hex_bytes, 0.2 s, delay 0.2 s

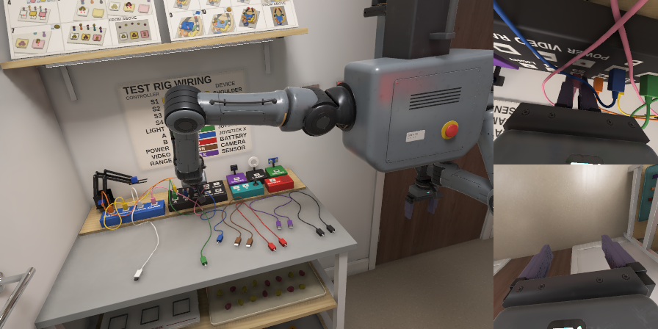R 632 740 1003, 0 100 0, -98 0 -19, 94. L -275 563 1085, -18 61 77, -97 0 -22, 15. Base. Camera 1431, -4 41 91, 99 10 0

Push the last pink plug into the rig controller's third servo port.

8008008008008008000007FF8008007FE810804B3F800800800
